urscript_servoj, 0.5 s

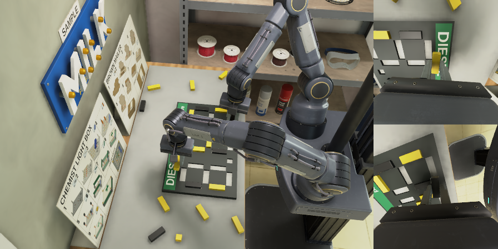R joints -6 27 21 118 -36 52 -25, 365 -96 957, 0 -1 -100, -98 21 0, 19. L joints -3 48 15 77 -34 66 -65, 558 127 953, 0 0 -100, 100 -8 0, 19. Torso joints 536. Base. Camera 452 813 2008, 7 -63 -77, -99 -11 1
servoj([-0.1120, 0.4764, 0.3638, 2.0642, -0.6353, 0.9016, -0.4411]) # right
rq_move(211) # right
servoj([-0.0478, 0.8305, 0.2598, 1.3424, -0.5924, 1.1486, -1.1259]) # left
rq_move(211) # left
set_torso([0.536])
set_base([0.000, 0.000, 0.0000])

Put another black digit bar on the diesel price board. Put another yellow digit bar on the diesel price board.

servoj([-0.2870, 0.6819, 0.3924, 1.9566, -0.7013, 0.8998, -0.3890]) # right
rq_move(232) # right
servoj([-0.0053, 0.7823, 0.2286, 1.4781, -0.5961, 1.0446, -1.0530]) # left
rq_move(233) # left
set_base([0.000, 0.000, 0.0001])
